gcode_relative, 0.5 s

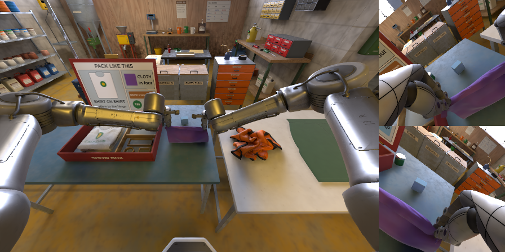R 692 -90 141, 0 0 -100, 100 0 0, 0, tips 17 43 135, 26 54 136, 7 53 135, -11 51 132. L 670 119 180, 1 0 -100, -100 0 -1, 0, tips 18 -47 134, 26 -53 135, 8 -53 137, -12 -51 132. Base. Head 0 42. Camera 140 0 650, 74 0 -67, 0 -100 0

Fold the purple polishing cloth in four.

T1 G91 G1 X-34.9 Y0.2 Z-32.1
T2 G91 G1 X-45.5 Y0.1 Z-42.1 A0.0 B0.0 C0.0 S0.6
